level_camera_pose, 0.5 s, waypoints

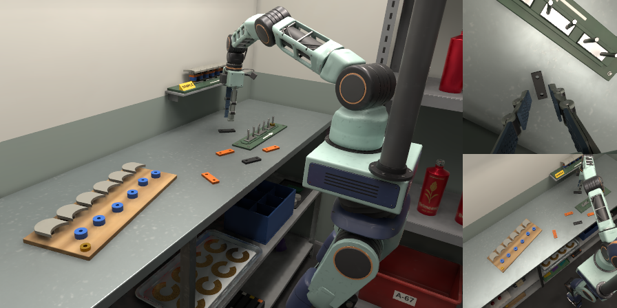R 16 455 1524, -5 100 -1, 32 1 -95, 37. Base. Camera 531, 2 38 92, 100 -6 0
R504614631495600499532501405037 B500500500

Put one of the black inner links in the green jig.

R503627631495600499529500404037
